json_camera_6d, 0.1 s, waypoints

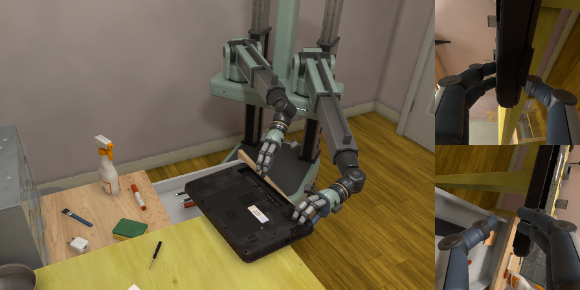R 150 85 1256, -37 86 -35, -22 -45 -87, 26, tips 0 -22 146, 12 21 147, -12 21 147. L 223 214 1038, -77 43 -46, 8 79 61, 25, tips 0 21 145, 12 -20 146, -12 -20 146. Camera 1000, 1 -84 -55
{"right": {"position": [0.150, 0.085, 1.256], "rotation": [0.903, 0.242, -0.356, -0.221, -0.449, -0.866], "gripper": 0.026, "thumb": [0.000, -0.022, 0.146], "index": [0.012, 0.021, 0.147], "middle": [-0.012, 0.021, 0.147]}, "left": {"position": [0.223, 0.214, 1.038], "rotation": [-0.629, -0.432, 0.646, 0.081, 0.791, 0.607], "gripper": 0.025, "thumb": [0.000, 0.021, 0.145], "index": [0.012, -0.020, 0.146], "middle": [-0.012, -0.020, 0.146]}}

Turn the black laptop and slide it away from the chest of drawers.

{"right": {"position": [0.110, 0.090, 1.247], "rotation": [0.902, 0.242, -0.356, -0.221, -0.449, -0.866], "gripper": 0.026, "thumb": [0.000, -0.022, 0.146], "index": [0.012, 0.021, 0.147], "middle": [-0.012, 0.021, 0.147]}, "left": {"position": [0.227, 0.203, 1.054], "rotation": [-0.635, -0.432, 0.640, 0.084, 0.785, 0.614], "gripper": 0.009, "thumb": [0.000, -0.017, 0.122], "index": [0.012, 0.005, 0.137], "middle": [-0.012, 0.014, 0.127]}}
